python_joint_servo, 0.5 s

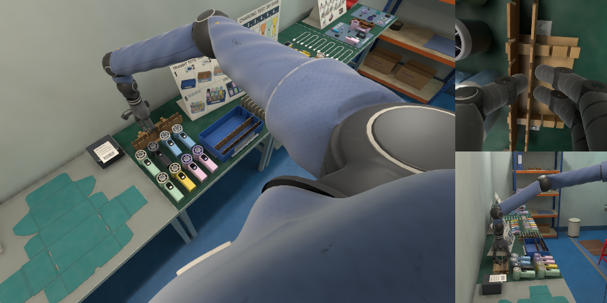R joints 78 22 -106 59 -70 2 124, 904 -199 872, -6 -1 -100, 99 9 -7, 7, tips 0 -15 176, 15 14 178, -15 14 178. Torso joints 917. Base. Camera 115 -51 1720, 42 -36 -83, -64 -77 0
arm.servo_j([1.363, 0.377, -1.850, 1.038, -1.222, 0.036, 2.169])
arm.gripper.move(0.007)
arm.move_thumb(0.000, -0.015, 0.176)
arm.move_index(0.015, 0.014, 0.178)
arm.move_middle(-0.015, 0.014, 0.178)
torso.move(0.917)
base.move(0.000, 0.000, 0.000)

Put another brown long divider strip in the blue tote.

arm.servo_j([1.356, 0.368, -1.853, 1.017, -1.215, 0.036, 2.159])
